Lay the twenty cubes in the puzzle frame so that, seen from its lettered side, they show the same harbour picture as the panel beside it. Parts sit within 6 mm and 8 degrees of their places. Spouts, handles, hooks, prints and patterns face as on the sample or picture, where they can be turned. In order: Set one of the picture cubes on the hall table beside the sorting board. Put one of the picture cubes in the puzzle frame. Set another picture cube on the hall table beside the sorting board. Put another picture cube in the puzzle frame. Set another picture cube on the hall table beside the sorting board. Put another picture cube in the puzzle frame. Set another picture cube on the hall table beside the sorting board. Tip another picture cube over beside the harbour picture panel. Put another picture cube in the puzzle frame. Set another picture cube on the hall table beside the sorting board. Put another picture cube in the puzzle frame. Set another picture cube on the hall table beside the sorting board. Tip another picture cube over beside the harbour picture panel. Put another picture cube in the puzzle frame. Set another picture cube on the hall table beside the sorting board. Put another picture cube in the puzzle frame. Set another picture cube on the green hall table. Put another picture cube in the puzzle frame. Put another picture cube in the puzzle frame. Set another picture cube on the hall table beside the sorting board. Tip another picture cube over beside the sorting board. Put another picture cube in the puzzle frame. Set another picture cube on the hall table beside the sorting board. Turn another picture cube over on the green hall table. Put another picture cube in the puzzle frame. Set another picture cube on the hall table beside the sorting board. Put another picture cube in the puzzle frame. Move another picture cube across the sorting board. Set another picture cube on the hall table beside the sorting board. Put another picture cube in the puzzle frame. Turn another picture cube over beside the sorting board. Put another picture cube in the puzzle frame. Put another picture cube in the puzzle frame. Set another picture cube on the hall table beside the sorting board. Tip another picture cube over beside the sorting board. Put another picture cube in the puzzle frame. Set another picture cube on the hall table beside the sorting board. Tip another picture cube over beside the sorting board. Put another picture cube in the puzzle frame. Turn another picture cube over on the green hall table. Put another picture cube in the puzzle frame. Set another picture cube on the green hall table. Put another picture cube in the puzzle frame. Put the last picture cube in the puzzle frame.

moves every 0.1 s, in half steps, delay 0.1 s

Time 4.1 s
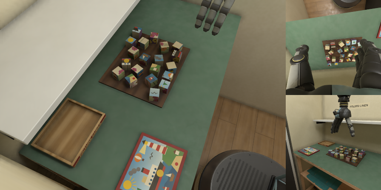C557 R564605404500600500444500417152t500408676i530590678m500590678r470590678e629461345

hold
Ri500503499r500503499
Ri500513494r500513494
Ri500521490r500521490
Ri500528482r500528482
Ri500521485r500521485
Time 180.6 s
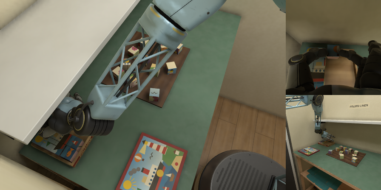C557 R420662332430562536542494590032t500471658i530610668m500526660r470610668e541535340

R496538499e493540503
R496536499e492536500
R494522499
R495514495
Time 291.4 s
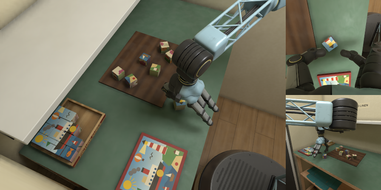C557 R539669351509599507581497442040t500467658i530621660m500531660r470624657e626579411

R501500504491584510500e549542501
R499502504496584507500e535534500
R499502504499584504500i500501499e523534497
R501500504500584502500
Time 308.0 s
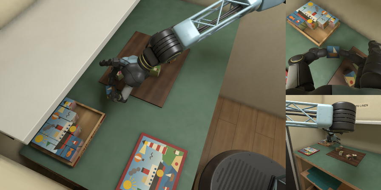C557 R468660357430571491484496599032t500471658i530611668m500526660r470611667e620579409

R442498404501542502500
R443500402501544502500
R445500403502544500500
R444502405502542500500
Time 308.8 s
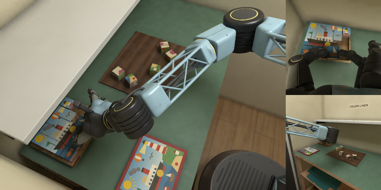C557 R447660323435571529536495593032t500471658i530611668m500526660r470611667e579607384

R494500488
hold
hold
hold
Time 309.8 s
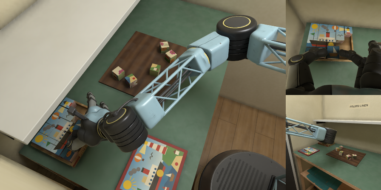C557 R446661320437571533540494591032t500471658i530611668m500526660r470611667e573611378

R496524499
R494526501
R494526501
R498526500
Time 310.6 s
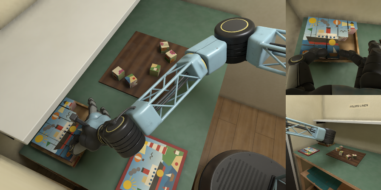C557 R445670320437571533541494591032t500471658i530611668m500526660r470611667e572612376

Re492484500
R499502498
hold
hold
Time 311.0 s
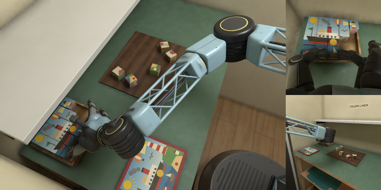C557 R444671319437571533541494591032t500472657i530611668m500527660r470611667e571610376

hold
R500502500
Rm500497499
R499502498t500501500m500499500
Rt500499500m500501500
R500502500
R500500500t500498500
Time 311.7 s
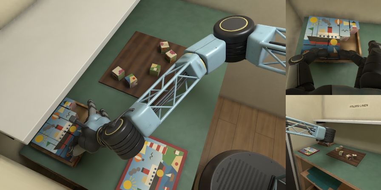C557 R444671319437571533541494591032t500472657i530611668m500528661r470611667e571610376

R500486502t500497501m500502500
R503468507t500496501m500503500
R514456538500504500500i500504497r500504497
R528460572499508498500i500509494r500509494
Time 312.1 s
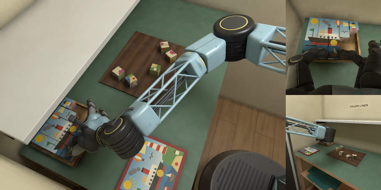C557 R444668319437571533541494591035t500470657i530611668m500529660r470611667e571608377

R540476604497512497500i500511492r500510492e560488553
R546488620497514497500i500509493r500509493e573496556
R549498626495516497500i500506495r500506495e578500553
R548498628497516497500i500503497e577496549
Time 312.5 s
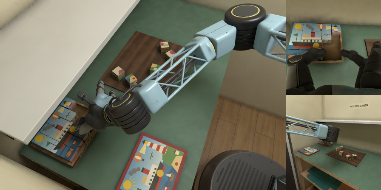C557 R451663337441572536547495588039t500468657i530621660m500531660r470620661e581605386

R548500628497516497500i500502498e576496544
R549502626497516497500e574494542
R549500626497516497500i500504497e573494538
R549500624497514497500e572494533
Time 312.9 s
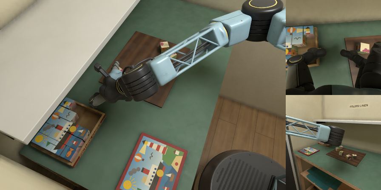C557 R460663359445574540555496583039t500468657i530622660m500531660r470624657e597605396

R548502622497514497500i500503497e567496528
R542508612497514497500i500501499e558494524
R529522579499510498500e535486516
R517528543498506500500e519490508
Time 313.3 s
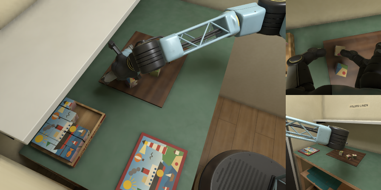C557 R470664387451576543564498577039t500468657i530625657m500531660r470624657e611604402

R507522516
hold
hold
R500500498
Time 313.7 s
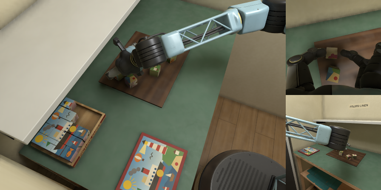C557 R473668393453577543566498575039t500468657i530625657m500531660r470624657e613603403

hold
hold
hold
R499508498
R497518497500502498500
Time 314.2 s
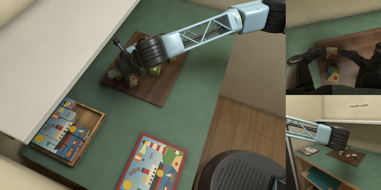C557 R473668393453577544566498575039t500468657i530625657m500531660r470624657e613603403

R497524497e488500497
R499522498t500502501m500498500e492490500
R502514500t500505501m500495500e498492501
R501506502t500505500e498498500
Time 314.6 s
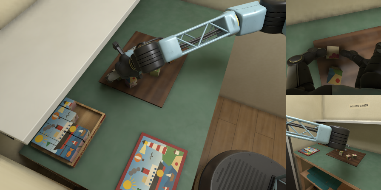C557 R472672392454577544567498574038t500468658i530625657m500530660r470624657e612603403

Rm500495500
Rt500500499i500499501m500498499r500499501
Ri500494505m500498498r500494505
R500500500i500493506r500493506
R500498500t500502499i500493506m500497499r500493506
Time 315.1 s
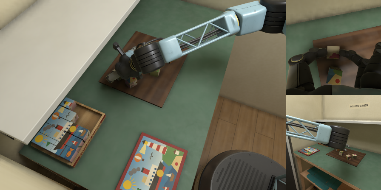C557 R472673393454577544567498574032t500471658i530624658m500526660r470623658e612602403

R500496500i500492506r500493505
R500494500t500502500
R500490500r500497502
R500478500i500496502r500497502
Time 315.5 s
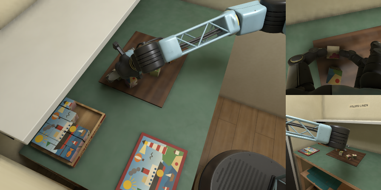C557 R472672393454577544567498574032t500471657i530614665m500526660r470614666e612602403

R502462499i500497502
R509438490500496500500
R518422473500488500500
R542440444500472500500e550466522
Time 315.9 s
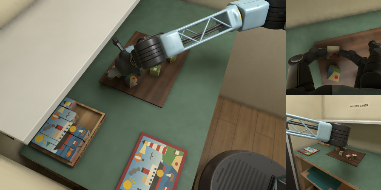C557 R473665392453577544566498575032t500471658i530611667m500526660r470611667e612598404

R565478413500458500500
R579506397500452500500
R582510394500450500500
R581514391498448500500
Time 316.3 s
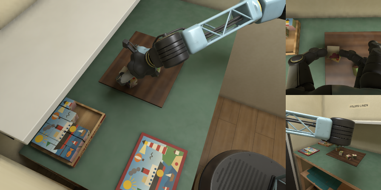C557 R482658380445576534550497587032t500471658i530610668m500526660r470611667e625593409

R581514391498446500500
R580512393498448500500
R578516395499450498500
R566536411499456498500
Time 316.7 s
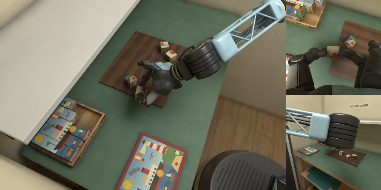C557 R500660355436576511513497599032t500471658i530610668m500526660r470611667e640590411

R549558431498466500500
R527566461498480500500
R512556484
R500536498
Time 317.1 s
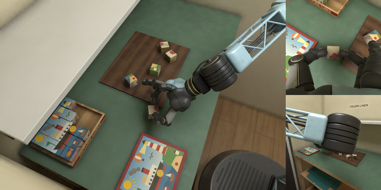C557 R510668341435576496491497600032t500471658i530610668m500526660r470611667e646592411

R500520500
R500508500
hold
hold
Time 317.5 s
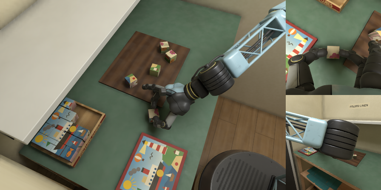C557 R510674341436576495489497599032t500471658i530610668m500526660r470611667e646596411

hold
R500500500
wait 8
Rt500501500m500499500
R500502500t500499500m500501500
R500500500
R498488500499496496500t500498500m500502500
R498476500500492492500t500498500m500502500
R498476500505482481500t500496500i500503498m500504500r500503498e459430509
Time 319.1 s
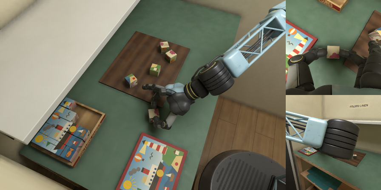C557 R511674341437577494488498599033t500470658i530610668m500527660r470611667e646594411

R498486500507472471500t500494500i500509494m500506500r500508494e445428506
R496492501511462463500t500500501i500511492m500501500r500510492e418406499
R494494501513454462500t500501500i500510492m500499500r500510492
R494494499517448463500t500503500
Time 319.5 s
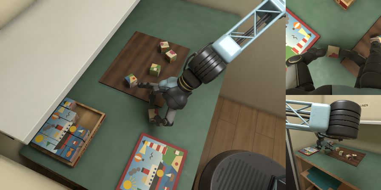C557 R510671341452587488471497596042t500466658i530619662m500532660r470617663e636579412

R495496497518442467500i500505496r500504497e399410476
R497498497519436472500m500499500r500502498e415444476
R499498498520430478500
R499498498521426482500e434466476
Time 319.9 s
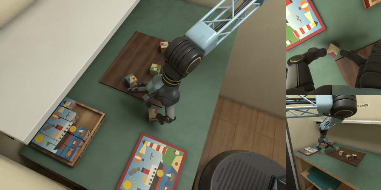C557 R510670340478597486436496576037t500469658i530623659m500529660r470624658e616561408

R499500496521424488500
R499500496518424492500e448482478
R501498496518426494500e459486482
R503500497517430496500
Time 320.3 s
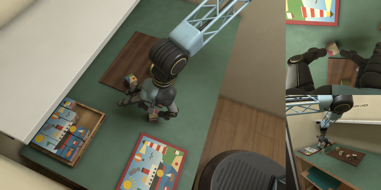C557 R510670340492599492406496533037t500469658i530625657m500529660r470624657e604554404

R502500499515442499500
R500500498510458500500e487488493
R500500498504478501500
hold
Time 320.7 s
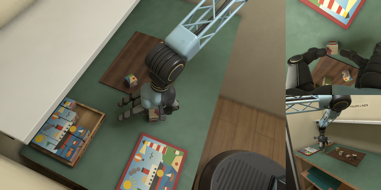C557 R511670340496600499400496492037t500469658i530625657m500529660r470624657e599551401

hold
hold
R500500500500500500500
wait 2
R501510502
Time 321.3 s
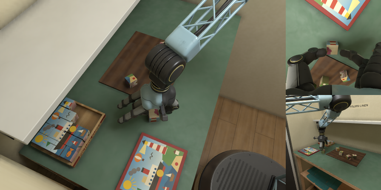C557 R511670339495600499401495489037t500469658i530625657m500529660r470624657e599552401

R503518505
R503524503
R502520500t500501500m500498500
R500516500t500505500m500495500
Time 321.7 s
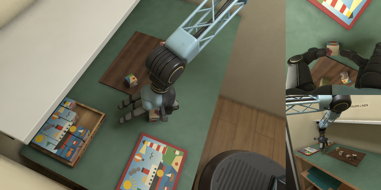C557 R511673340496600499401495489037t500469658i530625657m500529660r470624657e599553401

hold
R500502500t500501500m500499500
R500502500t500500499i500496503m500498499r500497503
Ri500494505r500495504
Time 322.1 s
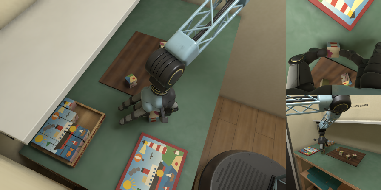C557 R511675340495600499401495489033t500471658i530625657m500527660r470624657e599554401

R500500500i500493506r500494505
R500498500i500492506r500493506
R500496500t500502500i500493505m500497500
R500494500r500494505
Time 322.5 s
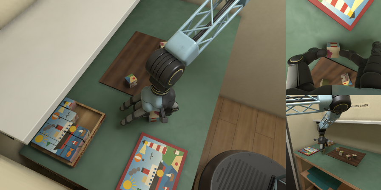C557 R511675340495600499401495489033t500470657i530618663m500527660r470619662e599554401

R500492500500498500500i500496503r500494504
R502486500500492500500t500502500r500496503e509496504
R504480501498482500500m500497499r500497502e513496505
R509482504494464499500e521502509
